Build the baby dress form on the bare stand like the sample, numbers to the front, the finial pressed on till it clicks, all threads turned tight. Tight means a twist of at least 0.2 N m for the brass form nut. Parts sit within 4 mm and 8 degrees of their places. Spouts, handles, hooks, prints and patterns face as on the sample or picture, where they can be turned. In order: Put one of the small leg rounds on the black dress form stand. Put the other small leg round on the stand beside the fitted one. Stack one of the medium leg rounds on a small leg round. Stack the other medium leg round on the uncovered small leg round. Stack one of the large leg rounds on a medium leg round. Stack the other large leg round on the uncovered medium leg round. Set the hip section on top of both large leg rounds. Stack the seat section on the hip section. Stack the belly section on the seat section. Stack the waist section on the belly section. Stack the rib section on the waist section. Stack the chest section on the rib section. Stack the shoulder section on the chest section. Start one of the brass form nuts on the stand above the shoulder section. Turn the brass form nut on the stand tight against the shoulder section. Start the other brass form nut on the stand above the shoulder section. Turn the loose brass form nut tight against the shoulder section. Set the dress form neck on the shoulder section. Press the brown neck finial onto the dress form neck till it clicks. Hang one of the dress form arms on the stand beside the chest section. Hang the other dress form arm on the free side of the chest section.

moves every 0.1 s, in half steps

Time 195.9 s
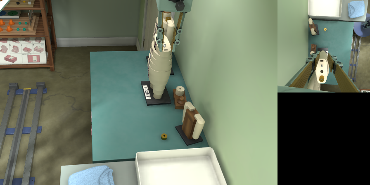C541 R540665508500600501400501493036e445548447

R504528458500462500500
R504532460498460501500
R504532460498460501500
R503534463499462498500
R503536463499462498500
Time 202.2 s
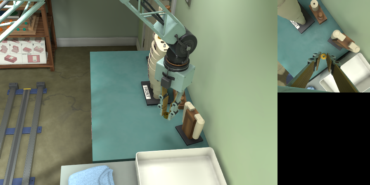C541 R544716468500600500580500439025e461556431

R499454516500462500500
R498458518500462500500
R497458520500462500500
R498458521500462500500
R498458521500460500500
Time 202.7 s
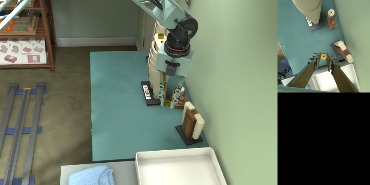C541 R544704473501600500596499471025e456551432

R499460523500460503500
R499460523500462503500
R499462526500462500500
R497460527502462499500
R497462527500462500500
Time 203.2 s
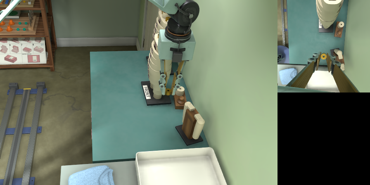C541 R543693479501600500600499507025e452549434

R498464528500462500500
R499466530500462500500
R497464530500462500500
R498466531501462502500
R496468532501462502500
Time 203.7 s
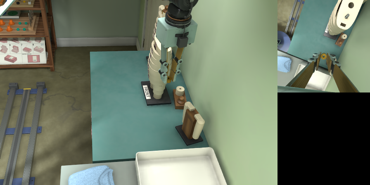C541 R543684487500600500591500541025e450547437

R497468534500460500500
R497468534500460500500
R497468534500462500500
R499470536500462500500
R498470538502462499500
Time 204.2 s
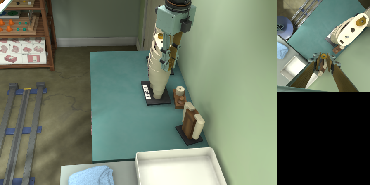C541 R542676496500600500571500571025e447547441

R497472537500462500500
R497474537501462502500
R498474538501462502500
R498476541500460500500
R496476540502460499500
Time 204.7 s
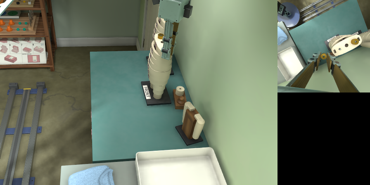C541 R541669507500600500541501591025e447549445

R496476542502462499500
R497474547503464500500
R495474558500468500500
R495474565500474500500
R496482560500484500500
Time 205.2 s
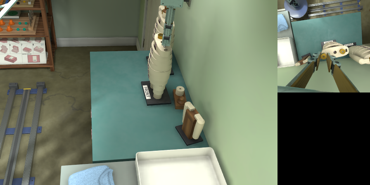C541 R540662521500600500513500599025e446553453

R497492544
R499500523
R500504507
R500508500
R499508498
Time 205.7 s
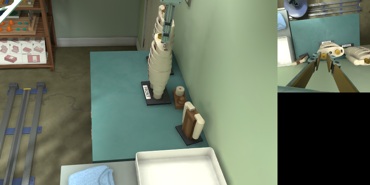C541 R540663525500600500512500599025e447557456

hold
hold
hold
hold
R500510500
R501518502
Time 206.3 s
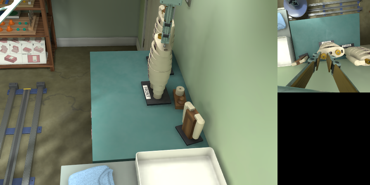C541 R540664525500600500512500599025e447557456

R501520502
R500512500
R500508500
R500508500
R500508500
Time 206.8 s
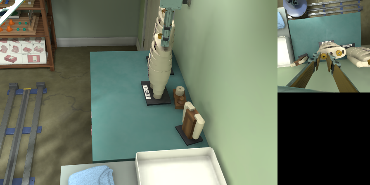C541 R540668525500600500512500599025e447558457

R500506500
R500504500
hold
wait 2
R500502500
R500504500
